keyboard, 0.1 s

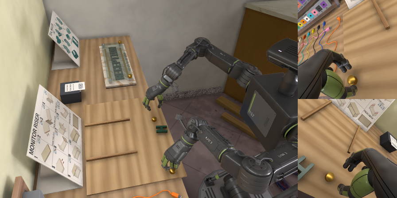R 40 890 980, 4 100 1, -98 4 -20, 38, tips 15 20 124, 24 73 125, 6 73 125, -10 40 66, -22 39 60. L 115 925 651, 3 100 3, 85 -4 52, 39, tips 15 -20 124, 23 -74 126, 6 -74 125, -10 -40 66, -21 -39 59. Base. Camera 984, 1 65 76, 100 -1 0

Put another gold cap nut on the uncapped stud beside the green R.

R> s1 x1
